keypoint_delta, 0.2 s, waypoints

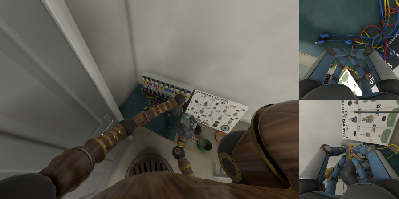R 311 730 347, 44 0 90, -64 71 31, 36, tips 0 -27 179, 27 0 179, 0 28 179, -28 0 179. L 214 865 457, -1 99 13, -74 -9 67, 19, tips 0 19 179, 19 0 178, 0 -19 179, -20 0 179. Base. Head -10 54. Camera 945, 0 81 58, 100 0 0

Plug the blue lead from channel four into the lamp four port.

R500500500503497498497503501i500500500m500500500r500500500 L498508500505500497498499503i500500500m500499500r500500500 B500500500 E500500
